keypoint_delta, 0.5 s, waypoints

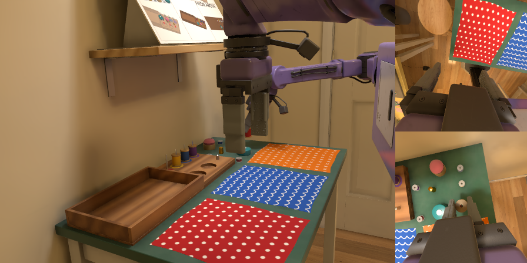R 167 294 1198, -43 87 25, 49 0 87, 29. L 73 141 514, 0 100 0, 49 0 87, 94. Base. Camera 373, -1 24 97, 100 5 0

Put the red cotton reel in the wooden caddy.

R370472353502499505498499497 L500500500 B500500500
